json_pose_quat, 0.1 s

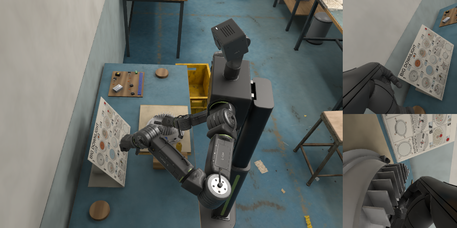R 328 -139 63, 5 -60 -80, 100 -1 6, 0, tips 16 29 90, 16 46 92, 6 36 59, -8 34 53, -18 33 48. L 419 328 421, 0 0 -100, -91 42 0, 25, tips 13 -13 105, 13 -65 105, 5 -36 63, -8 -34 55, -18 -33 50. Base. Camera 207 1007 1410, 6 -67 -74, -99 -14 5
{"right": {"position": [0.328, -0.139, 0.063], "rotation": [0.242, 0.680, 0.663, -0.201], "gripper": 0.000, "thumb": [0.016, 0.029, 0.090], "index": [0.016, 0.046, 0.092], "middle": [0.006, 0.036, 0.059], "ring": [-0.008, 0.034, 0.053], "little": [-0.018, 0.033, 0.048]}, "left": {"position": [0.419, 0.328, 0.421], "rotation": [0.002, 0.539, -0.842, -0.001], "gripper": 0.025, "thumb": [0.013, -0.013, 0.105], "index": [0.013, -0.065, 0.105], "middle": [0.005, -0.036, 0.063], "ring": [-0.008, -0.034, 0.055], "little": [-0.018, -0.033, 0.050]}, "base": [0.000, 0.000, 0.000]}

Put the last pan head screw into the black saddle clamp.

{"right": {"position": [0.328, -0.139, 0.062], "thumb": [0.016, 0.031, 0.089], "index": [0.016, 0.044, 0.091], "middle": [0.006, 0.036, 0.060], "ring": [-0.008, 0.034, 0.054]}, "left": {"rotation": [0.001, 0.539, -0.842, -0.001], "middle": [0.005, -0.036, 0.062], "ring": [-0.009, -0.034, 0.055], "little": [-0.017, -0.033, 0.050]}}
